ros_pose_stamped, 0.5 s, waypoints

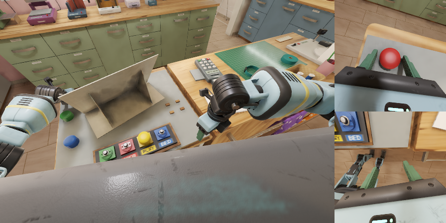R 298 -195 165, 0 1 -100, 44 -90 -1, 70. L 693 462 44, 63 16 -76, 25 -97 1, 69. Base. Head -9 54. Camera 105 -11 598, 58 -9 -81, -16 -99 0
right_pose: {position: {x: 0.2975, y: -0.1955, z: 0.1645}, orientation: {x: -0.974, y: -0.228, z: -0.001, w: 0.003}}
right_gripper: {position: 0.0697}
left_pose: {position: {x: 0.6925, y: 0.4615, z: 0.0438}, orientation: {x: -0.930, y: -0.120, z: -0.345, w: 0.040}}
left_gripper: {position: 0.0689}
base: {forward: 0.0000, left: 0.0000, turn_left: 0.000}
head: {pan: -0.157, tilt: 0.944}

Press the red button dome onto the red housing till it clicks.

left_pose: {position: {x: 0.6925, y: 0.4614, z: 0.0433}, orientation: {x: -0.930, y: -0.120, z: -0.345, w: 0.040}}
left_gripper: {position: 0.0429}
base: {forward: 0.0003, left: 0.0000, turn_left: 0.000}
